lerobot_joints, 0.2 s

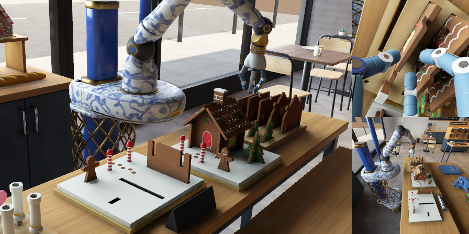R joints -6 33 42 101 -22 58 59, 404 284 138, -8 0 -100, 100 -4 -8, 30, tips 0 -23 147, 20 11 146, -20 12 147. Torso joints 578. Base. Camera 1177 -1193 573, -58 75 -33, 78 63 6
{"j1.pos": -6.3, "j2.pos": 33.5, "j3.pos": 42.1, "j4.pos": 101.3, "j5.pos": -21.7, "j6.pos": 58.0, "j7.pos": 58.6, "grip.pos": 21, "thumb_x.pos": 0.0, "thumb_y.pos": -23.2, "thumb_z.pos": 146.8, "index_x.pos": 19.8, "index_y.pos": 11.1, "index_z.pos": 146.3, "middle_x.pos": -19.7, "middle_y.pos": 11.8, "middle_z.pos": 146.7, "t1.pos": 578.4, "forward.pos": 0.0, "left.pos": 0.0, "turn_left.pos": 0.0}

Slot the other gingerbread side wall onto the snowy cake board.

{"j1.pos": -6.7, "j2.pos": 34.2, "j3.pos": 41.6, "j4.pos": 102.0, "j5.pos": -22.2, "j6.pos": 56.3, "j7.pos": 59.1, "grip.pos": 21, "thumb_x.pos": 0.0, "thumb_y.pos": -23.2, "thumb_z.pos": 146.7, "index_x.pos": 19.9, "index_y.pos": 11.1, "index_z.pos": 146.3, "middle_x.pos": -19.8, "middle_y.pos": 11.9, "middle_z.pos": 146.6, "t1.pos": 578.5, "forward.pos": 0.0, "left.pos": 0.1, "turn_left.pos": 0.0}
